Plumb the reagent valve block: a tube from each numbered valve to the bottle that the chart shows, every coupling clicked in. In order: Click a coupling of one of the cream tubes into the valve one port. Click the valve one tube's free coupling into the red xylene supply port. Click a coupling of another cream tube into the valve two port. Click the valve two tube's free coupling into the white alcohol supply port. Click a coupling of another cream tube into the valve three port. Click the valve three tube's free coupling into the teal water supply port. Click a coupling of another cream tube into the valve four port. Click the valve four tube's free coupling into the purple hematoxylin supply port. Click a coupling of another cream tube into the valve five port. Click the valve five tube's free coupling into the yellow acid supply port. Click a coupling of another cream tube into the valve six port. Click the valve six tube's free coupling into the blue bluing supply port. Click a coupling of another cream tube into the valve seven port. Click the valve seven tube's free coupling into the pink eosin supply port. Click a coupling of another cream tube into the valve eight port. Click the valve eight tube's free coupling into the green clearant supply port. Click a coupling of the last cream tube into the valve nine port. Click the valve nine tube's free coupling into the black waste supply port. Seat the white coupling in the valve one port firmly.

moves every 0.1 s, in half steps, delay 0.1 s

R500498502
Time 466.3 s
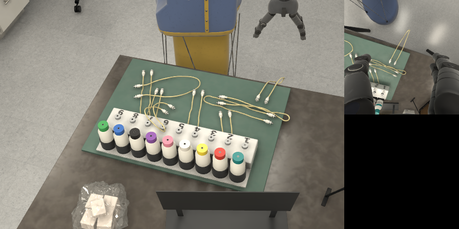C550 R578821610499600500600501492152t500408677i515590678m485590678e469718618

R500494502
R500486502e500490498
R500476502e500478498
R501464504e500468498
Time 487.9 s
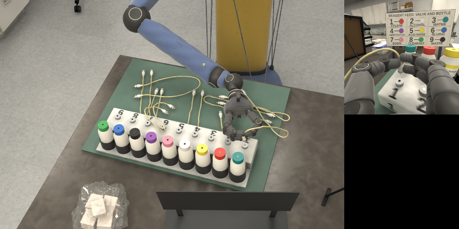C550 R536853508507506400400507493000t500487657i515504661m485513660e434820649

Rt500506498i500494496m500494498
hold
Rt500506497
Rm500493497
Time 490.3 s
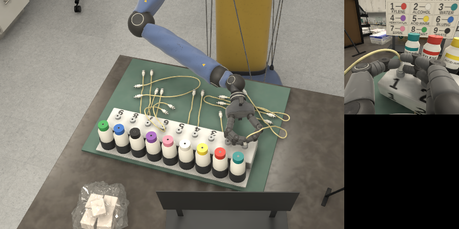C550 R538862508507518402400502494000t500486657i515505661m485513660e437835656

R500510500498500501500
R501502502496500502500
R501500502
hold
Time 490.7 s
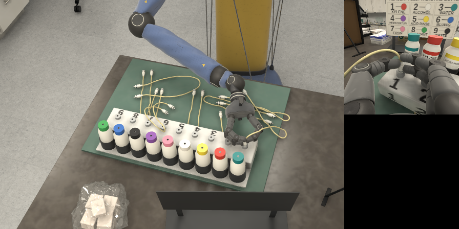C550 R537862508507517402400502493000t500487658i515505661m485513660e437835656

hold
R501500502t500511494i500490493m500490495
Rt500503497i500501496m500497497
Rt500494501i500513499m500506500
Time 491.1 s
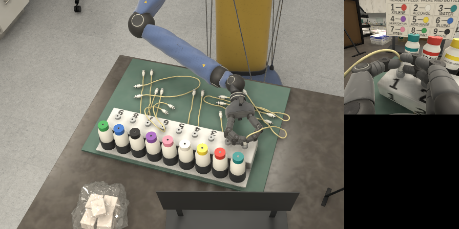C550 R537862508507517402400502493000t500486658i515505661m485513660e437835656

R501500502t500490502i500516499m500508500
Rt500490503i500515500m500509501
Rt500493501i500508500m500505500
Rt500498499i500502500m500502500
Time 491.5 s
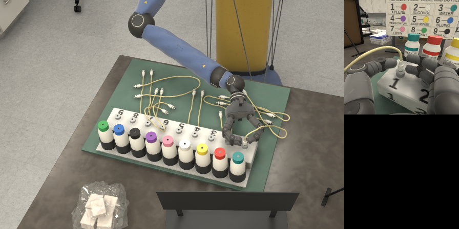C550 R537862508507516402400502493023t500476659i515522660m485522660e437835656

Rt500501499
hold
hold
hold
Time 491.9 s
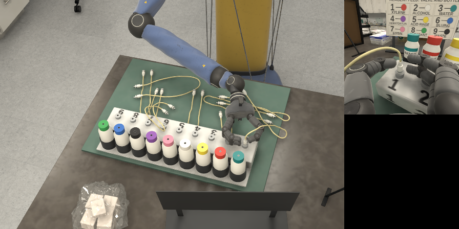C550 R537862508507516402400502493023t500477658i515522660m485522660e437835656

hold
hold
hold
hold
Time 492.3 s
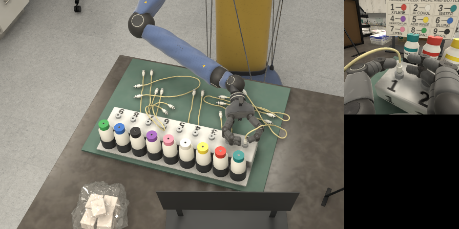C550 R537862508507516402400502493022t500477658i515522660m485522660e437835656

hold
hold
hold
hold
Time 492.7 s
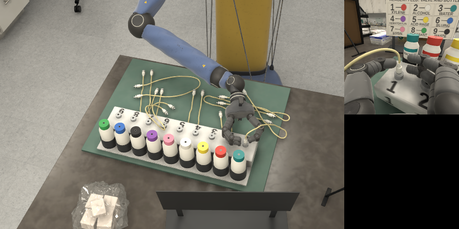C550 R537862508507516402400502493022t500477658i515522660m485522660e437835656

hold
hold
hold
hold
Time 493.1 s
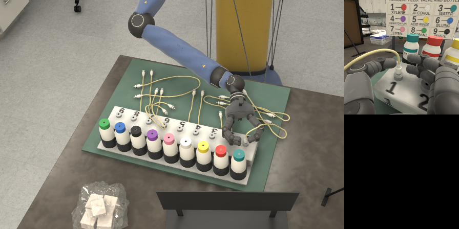C550 R537862508507516402400502493022t500477658i515522660m485522660e437835656

hold
hold
hold
hold
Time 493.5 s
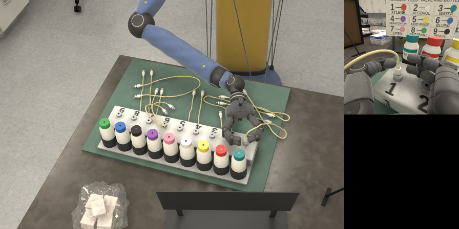C550 R537862508507516402400502493022t500477658i515522660m485522660e437835656

hold
hold
hold
hold
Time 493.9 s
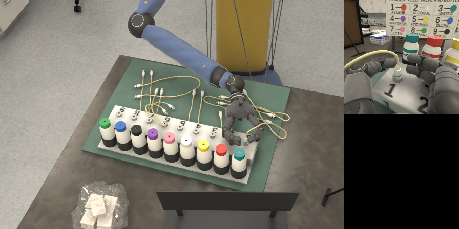C550 R537862508507516402400502493022t500477658i515522660m485522660e437835656

hold
hold
hold
hold
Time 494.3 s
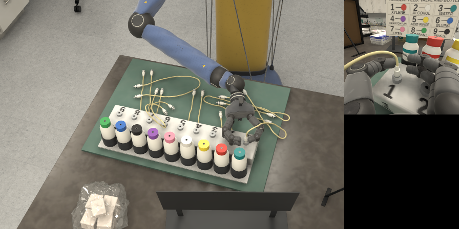C550 R537862508507516402400502493022t500477658i515522660m485522660e437835656

hold
hold
hold
hold
